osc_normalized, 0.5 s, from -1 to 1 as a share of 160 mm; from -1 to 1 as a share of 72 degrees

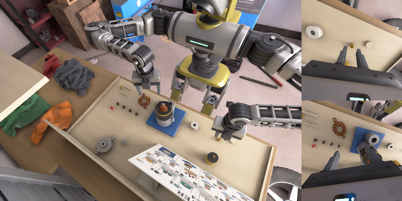R 319 -125 1019, 1 0 -100, -51 86 0, 76. L 299 235 905, 0 0 -100, -14 99 0, 28. Base. Camera 628 167 1586, -40 -38 -83, -55 83 -11

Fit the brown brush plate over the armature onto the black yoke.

[-0.090, -0.302, -0.401, 0.002, -0.001, -0.274, -0.39, 0.000, 0.000, 0.000, 0.000, 0.000, 0.000, 0.49, 0.000, 0.000, 0.000]
